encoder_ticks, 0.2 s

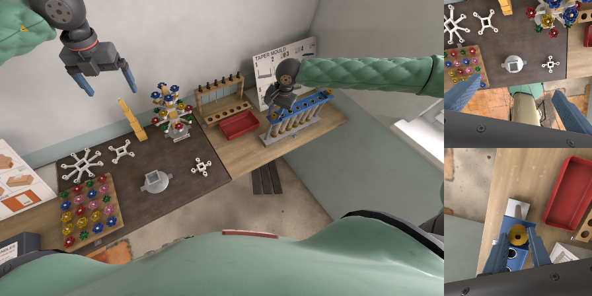R joints 77 60 -99 116 74 -75 -81, 654 -298 219, 0 0 -100, 64 77 0, 29. L joints 74 60 -67 130 -90 102 -111, 588 251 469, 0 0 -100, 0 -100 0, 110. Torso joints 948. Base. Camera 133 -9 841, 52 -6 -85, -12 -99 0
2925,2725,919,3370,2890,1197,1132,29,2895,2731,1281,3530,1019,3204,781,110,948,0,0,2048

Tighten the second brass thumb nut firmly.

2913,2727,933,3371,2889,1195,1453,0,2895,2730,1281,3529,1019,3204,781,110,947,0,0,2048
